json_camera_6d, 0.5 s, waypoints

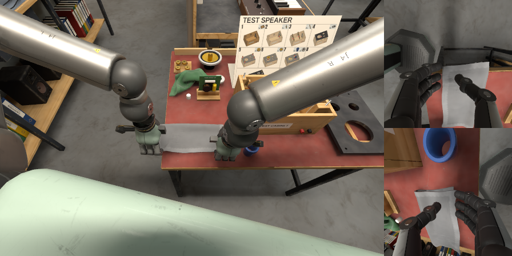R 112 64 602, 1 24 97, -6 97 -24, 27, tips 0 -23 145, 23 21 147, 0 21 147, -23 21 147. L -133 58 611, 0 47 88, 6 -88 47, 26, tips 0 23 145, 23 -21 147, 0 -21 147, -23 -21 147. Base. Camera 1406, 0 -53 -85
{"right": {"position": [0.112, 0.064, 0.602], "rotation": [0.998, 0.052, -0.027, -0.057, 0.968, -0.244], "gripper": 0.027, "thumb": [0.000, -0.023, 0.145], "index": [0.023, 0.021, 0.147], "middle": [0.000, 0.021, 0.147], "ring": [-0.023, 0.021, 0.147]}, "left": {"position": [-0.133, 0.058, 0.611], "rotation": [-0.998, -0.054, 0.030, 0.062, -0.881, 0.470], "gripper": 0.026, "thumb": [0.000, 0.023, 0.145], "index": [0.023, -0.021, 0.147], "middle": [0.000, -0.021, 0.147], "ring": [-0.023, -0.021, 0.147]}, "base": [0.000, 0.000, 0.000]}

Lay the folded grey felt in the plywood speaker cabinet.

{"right": {"position": [0.100, 0.020, 0.577], "rotation": [0.998, 0.051, -0.028, -0.057, 0.912, -0.406], "gripper": 0.027, "thumb": [0.000, -0.023, 0.145], "index": [0.023, 0.021, 0.147], "middle": [0.000, 0.022, 0.146], "ring": [-0.023, 0.022, 0.147]}, "left": {"position": [-0.155, 0.016, 0.586], "rotation": [-0.998, -0.056, 0.030, 0.063, -0.847, 0.528], "gripper": 0.026, "thumb": [0.000, 0.022, 0.145], "index": [0.023, -0.021, 0.147], "middle": [0.000, -0.022, 0.147], "ring": [-0.023, -0.021, 0.147]}, "base": [0.000, 0.000, -0.001]}
